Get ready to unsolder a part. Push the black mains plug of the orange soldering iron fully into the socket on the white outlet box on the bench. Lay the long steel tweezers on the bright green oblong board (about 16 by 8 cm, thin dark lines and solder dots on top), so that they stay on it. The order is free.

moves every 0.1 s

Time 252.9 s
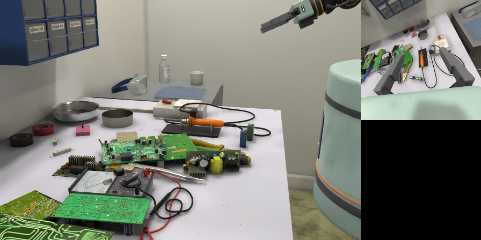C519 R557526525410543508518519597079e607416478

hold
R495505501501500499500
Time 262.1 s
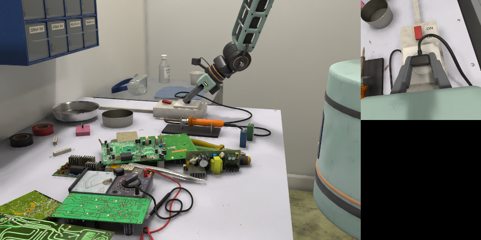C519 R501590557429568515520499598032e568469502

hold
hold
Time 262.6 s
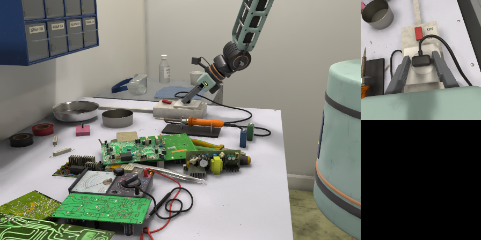C519 R500589556429568515520499598045e568468502

R501493500
R501482500
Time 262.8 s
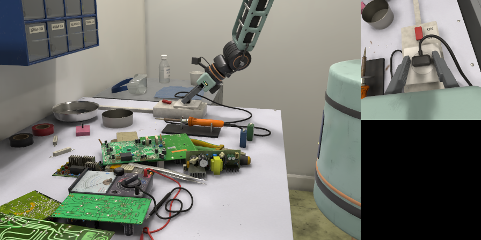C519 R501589556429568515520499598045e568468502

R500466498500500499500
R500452493499501497500
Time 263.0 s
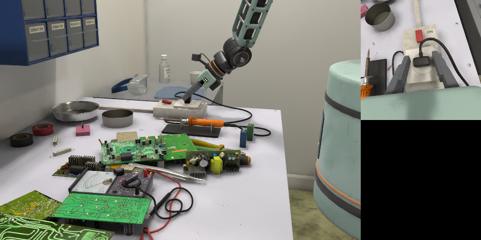C519 R501586556429568516520499598045e568465501

R499450480498502494500
R499460461497504489500
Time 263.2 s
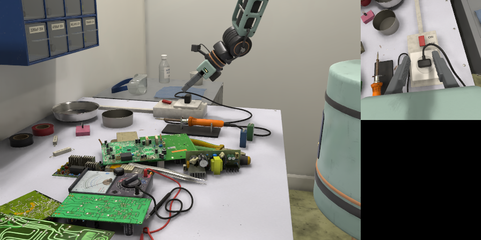C519 R501579555430569516520499598045e567456498

R498479442496504485480
R498495430495504482500
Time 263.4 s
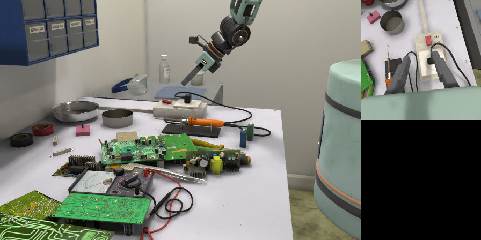C519 R500572547436575516523499597045e565447493

R498506424495503480500
R499512421494501479500
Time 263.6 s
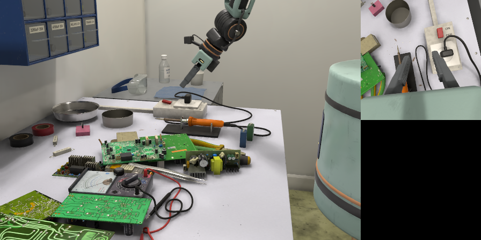C519 R500572536444582515525499597041e561441488

R500513420494499479500
R500514420494498479500
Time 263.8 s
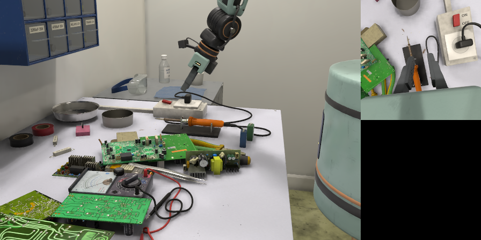C519 R500574523454588512525499597025e556437482

R500513421495496480500
R499513421496495482500
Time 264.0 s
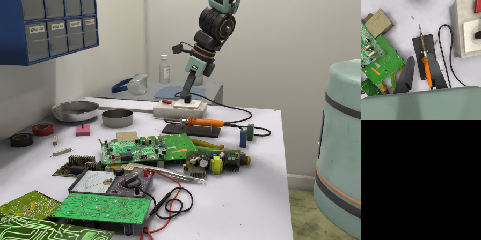C519 R500576511464593509524500597025e549435475

R497512421497495486500
R497511423498496490500
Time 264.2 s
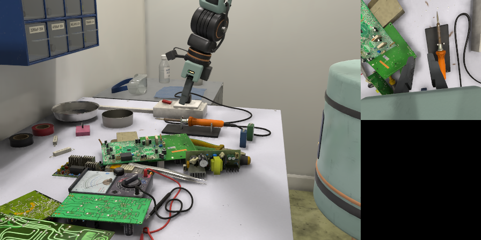C519 R500578498472596506521499598025e541433467

R499512431498497493500e502500501
R499509446499498497500e529507534
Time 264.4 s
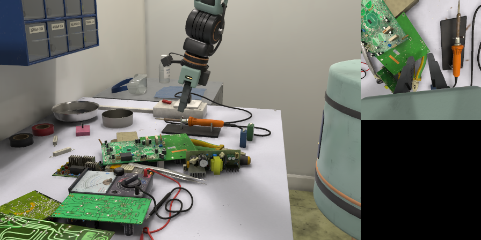C519 R499580486476597505519499598025e539432465

R498505463500499501500e541513548
R495500475e541515546
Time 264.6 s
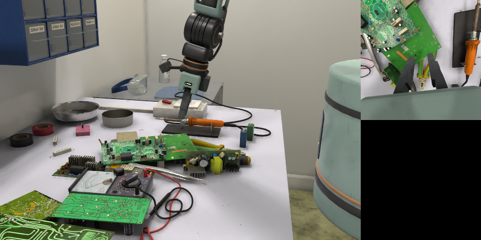C519 R499582480477597505518499598025e545434472

R494499478500500504500e531516536
R494500479500500504500e523516528
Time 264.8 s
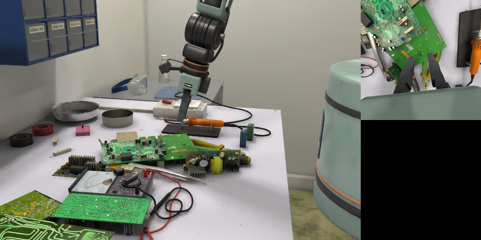C519 R498581476475597505518499598025e551437478

R496501479500500504500e518516523
R496503472501501506500e521526529
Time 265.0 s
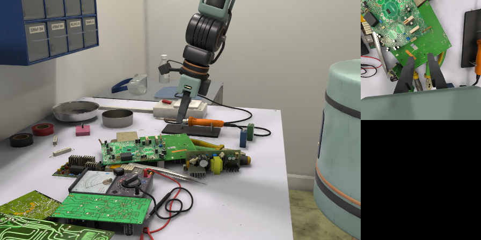C519 R498582472473596505518500598025e554439482

R493505458503503512500e526546540
R489505447504505518500e527566547
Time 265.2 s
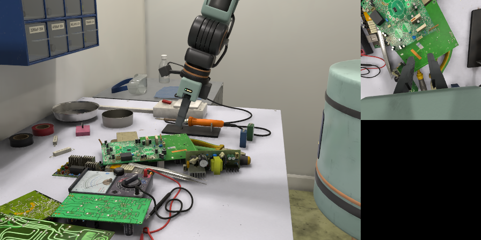C519 R497582469471596506519500598025e557444487

R486503444505507523500
R484499447506508526500
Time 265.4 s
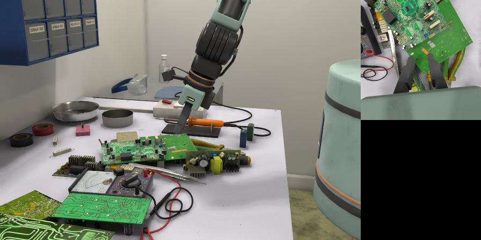C519 R496584460463593509521499598025e561456495

R485498451507508526500
R487498456507508525500
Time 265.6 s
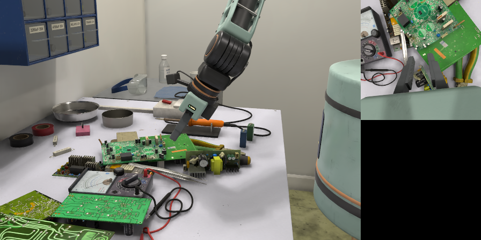C519 R494584450449585515526499596025e561469499

R489498462506508523500
R492498470505507518500
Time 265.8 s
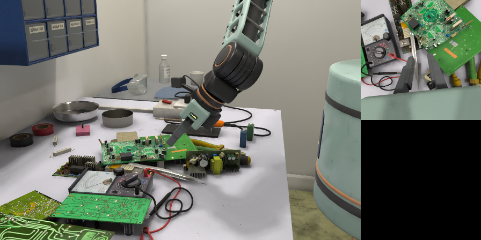C519 R492584445441579519530499596025e559481500

R496499481
R499499491502502506500
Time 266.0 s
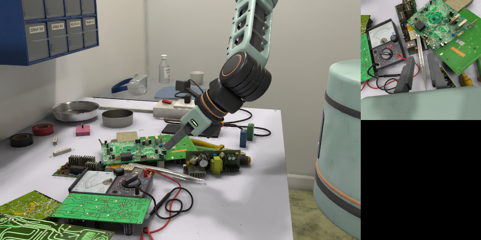C519 R491584440434571524534500594025e556488499

hold
hold
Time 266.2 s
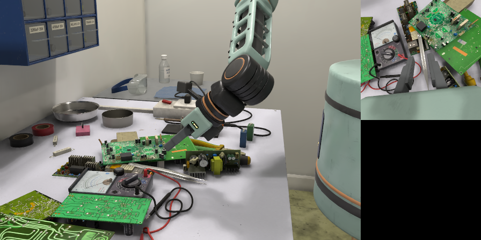C519 R491584439432570525534500594025e555490499

hold
hold
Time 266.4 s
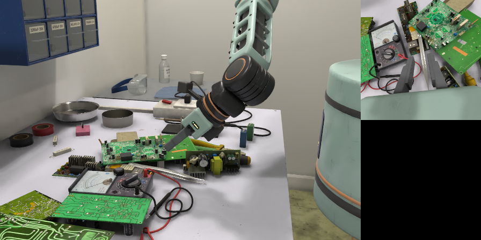C519 R491584439432569525534500594025e555490499

R493508503500499500496
R487517505
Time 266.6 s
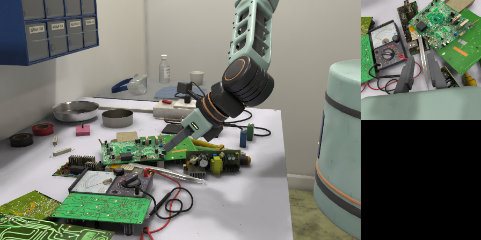C519 R490585439432569524534500594025e555490499

R483528506500498501500
R483533505
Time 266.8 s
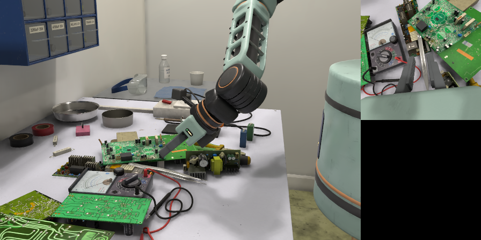C519 R487589440432569524533500594021e555493499

R488534504
R492531502
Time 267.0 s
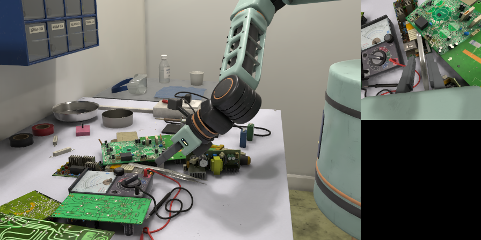C519 R485595441431569523532500595021e554497498

R497526501
R499520500
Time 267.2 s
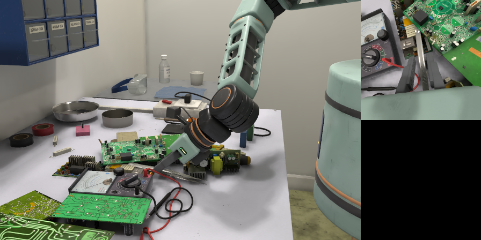C519 R484599441431569523532500595021e553501498

hold
R501506500
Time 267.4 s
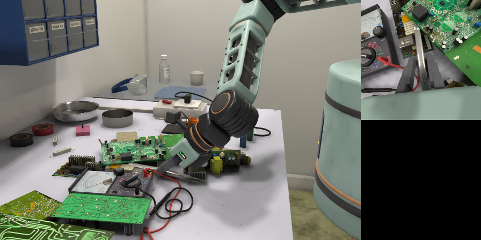C519 R484601441431569523532500595021e553503497

hold
R501500500500500500485
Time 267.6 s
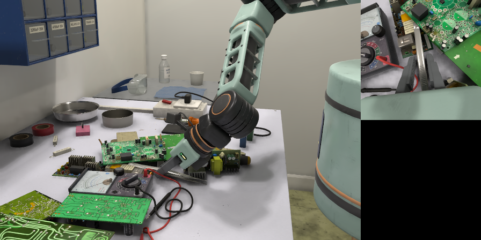C519 R484601441431569523532500595021e553503497

hold
hold
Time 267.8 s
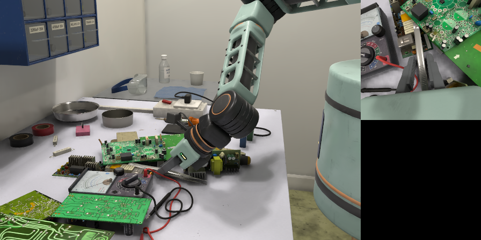C519 R484601441431569523532500595016e553503497

hold
hold
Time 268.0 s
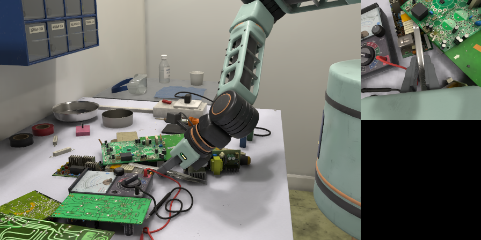C519 R484601441431569523532500595012e553503497

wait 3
R507500498
R513500496
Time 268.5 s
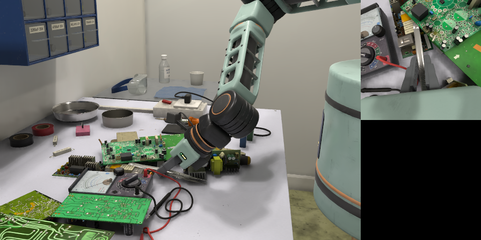C519 R485601441431569523532500595012e553503497

R519500494
R520497494
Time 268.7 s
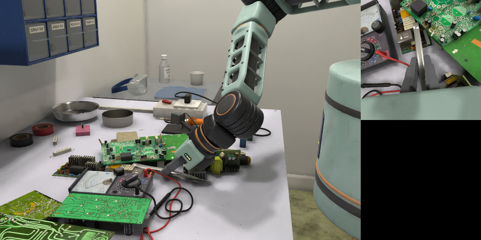C519 R487601440431569523532500595012e554504498

R516489495
R511477496
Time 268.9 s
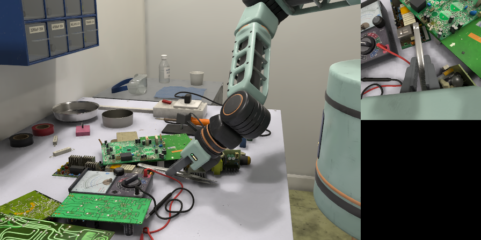C519 R490601439431569523532500595012e556504498

R506463497
R502454494e497463502
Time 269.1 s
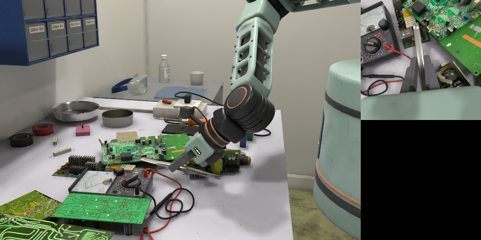C519 R491597439431569523532500595012e556501499

R492453482500497499500e485461495
R480460468500495497500
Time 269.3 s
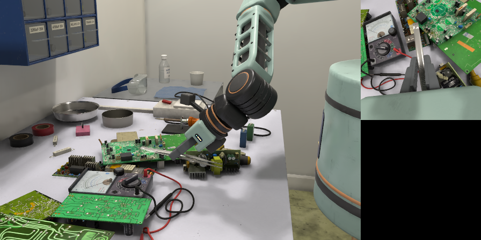C519 R491588437431569523532500595012e555495499

R468474455499493496500
R461487448499492495500
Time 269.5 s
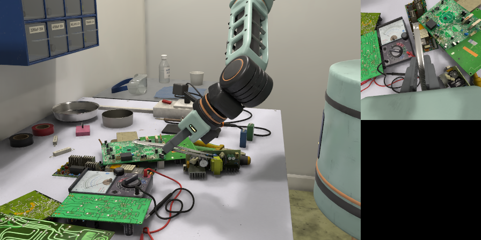C519 R487583431432570520528500596012e549490496

R457495445499492496500
R456499443499491496500
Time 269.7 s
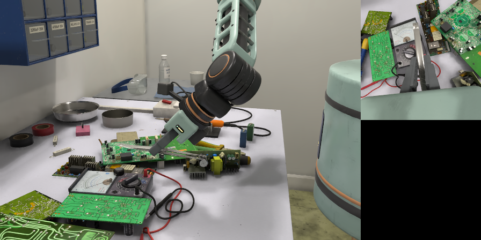C519 R480582423433572517524500597012e541490491

R456500442499491496500
R456501443499492496500
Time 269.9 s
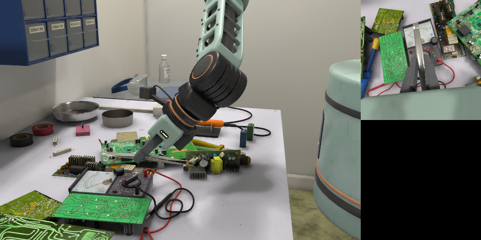C519 R473582414434574514520499598012e534490484

R459508447499493496500
R464516454
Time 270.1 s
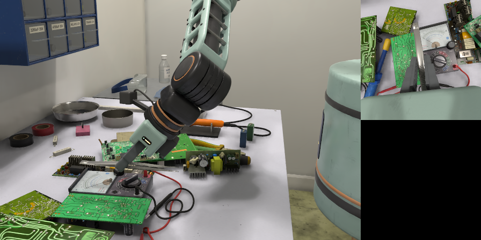C519 R467582405435575511516499599012e527490478

R475525467
R485530479
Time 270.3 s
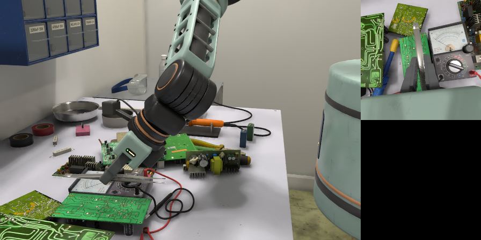C519 R462586398436576509514500599012e522493472

R493528490
R498523496
